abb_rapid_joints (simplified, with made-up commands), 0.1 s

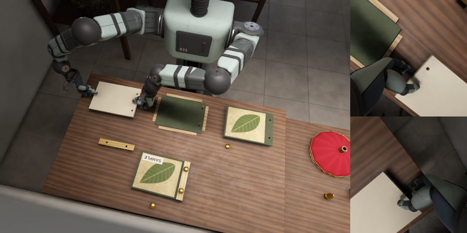R joints 123 21 -60 103 -59 -31 63, 338 -428 33, 0 81 -58, 0 -58 -81, 17, tips 12 18 105, 13 60 105, 5 36 63, -8 34 55. L joints 103 -14 76 95 56 -5 112, 338 -211 35, 1 -81 -58, 0 -58 81, 29, tips 12 -18 104, 20 -60 105, 5 -60 105, -8 -34 56. Torso joints 678. Base. Camera 802 45 1020, -40 -6 -91, -21 98 2
T_ROB_R: MoveAbsJ [123.3,21.3,-59.6,102.5,-58.6,-30.6,62.7], v10, fine, tool0;
T_ROB_R: g_MoveTo 17.4;
T_ROB_R: Set_thumb [12.4,18.2,104.6];
T_ROB_R: Set_index [12.6,60.1,105.1];
T_ROB_R: Set_middle [5.4,36.2,62.7];
T_ROB_R: Set_ring [-8.4,33.6,55.5];
T_ROB_L: MoveAbsJ [103.2,-13.9,76.4,94.8,55.8,-4.7,111.9], v10, fine, tool0;
T_ROB_L: g_MoveTo 29.0;
T_ROB_L: Set_thumb [12.5,-18.4,104.5];
T_ROB_L: Set_index [19.7,-60.0,105.2];
T_ROB_L: Set_middle [5.2,-60.0,105.2];
T_ROB_L: Set_ring [-8.5,-33.6,56.0];
Set_torso [677.6];
Set_base [0.0,0.0,0.0];

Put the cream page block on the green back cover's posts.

T_ROB_R: MoveAbsJ [122.8,19.9,-58.7,104.5,-58.0,-28.9,62.4], v80, fine, tool0;
T_ROB_R: g_MoveTo 17.5;
T_ROB_R: Set_thumb [12.2,18.5,104.5];
T_ROB_R: Set_index [12.2,60.9,105.3];
T_ROB_R: Set_middle [5.3,36.2,62.8];
T_ROB_R: Set_ring [-8.6,33.6,56.0];
T_ROB_L: MoveAbsJ [102.5,-15.8,75.9,92.5,55.6,-4.8,111.5], v100, fine, tool0;
T_ROB_L: g_MoveTo 29.3;
T_ROB_L: Set_thumb [12.8,-17.7,104.7];
T_ROB_L: Set_index [19.7,-60.1,105.2];
T_ROB_L: Set_middle [5.1,-60.0,105.3];
T_ROB_L: Set_ring [-8.5,-33.6,56.3];
Set_base [0.0,0.1,0.0];
